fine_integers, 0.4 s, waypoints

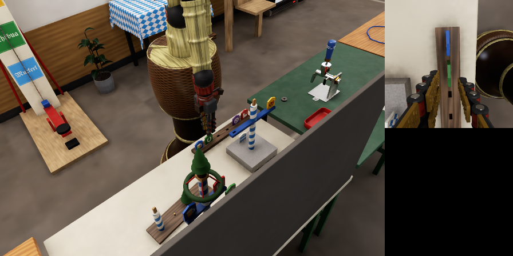R 395 -139 114, -1 0 -100, -100 -9 1, 28. Base. Camera 1168 -638 1012, -63 34 -69, 56 82 -10
39462,-13911,11377,23210,-21108,-191,2801,0,0,0

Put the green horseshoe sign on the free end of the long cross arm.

39360,-13960,5558,23222,-21117,-127,2801,-4,1,-1
